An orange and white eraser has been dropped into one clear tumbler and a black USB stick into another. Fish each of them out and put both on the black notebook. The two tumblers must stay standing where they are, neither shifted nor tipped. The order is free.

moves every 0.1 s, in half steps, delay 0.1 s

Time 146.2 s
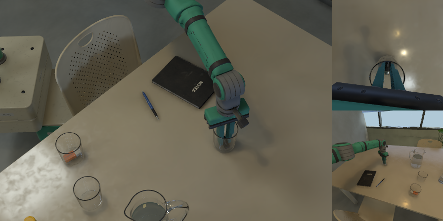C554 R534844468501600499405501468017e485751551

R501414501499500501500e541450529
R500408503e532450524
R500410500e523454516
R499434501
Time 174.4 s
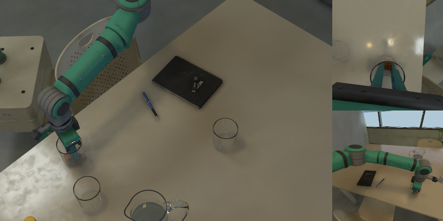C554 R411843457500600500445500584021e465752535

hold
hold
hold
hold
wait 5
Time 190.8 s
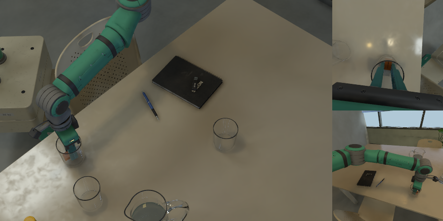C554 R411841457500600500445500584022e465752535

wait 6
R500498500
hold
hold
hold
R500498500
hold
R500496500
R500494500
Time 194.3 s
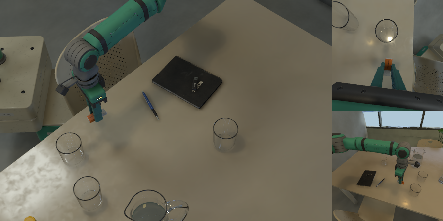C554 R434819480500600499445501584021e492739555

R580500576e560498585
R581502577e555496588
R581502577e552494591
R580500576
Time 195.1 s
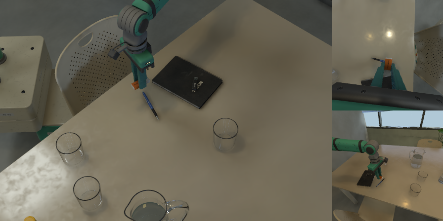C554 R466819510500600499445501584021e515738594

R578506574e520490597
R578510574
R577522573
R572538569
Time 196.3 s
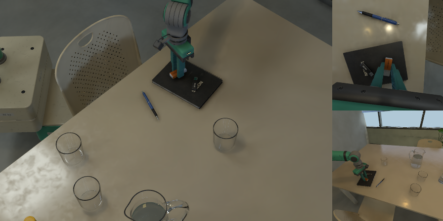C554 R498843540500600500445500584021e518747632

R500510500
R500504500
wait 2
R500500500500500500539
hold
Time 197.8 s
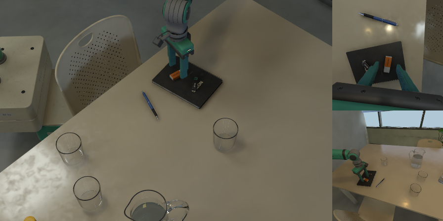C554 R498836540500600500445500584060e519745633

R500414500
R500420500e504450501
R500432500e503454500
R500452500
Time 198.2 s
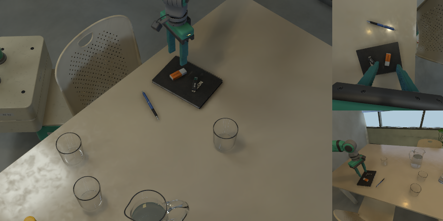C554 R498819540500600499445501584060e520734634

R501478501
hold
R500500500
hold
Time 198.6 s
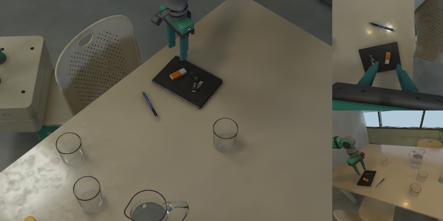C554 R498815540500600500445500584060e520730634

hold
hold
hold
hold
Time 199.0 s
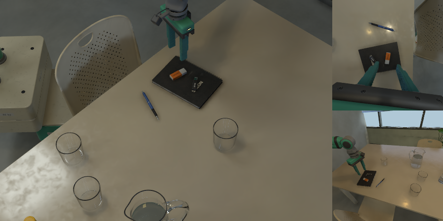C554 R498815540500600500445500584060e520730634

hold
hold
hold
hold
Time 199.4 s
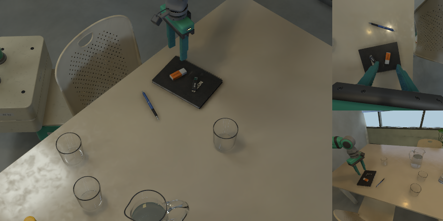C554 R498815540500600500445500584060e520730634

done
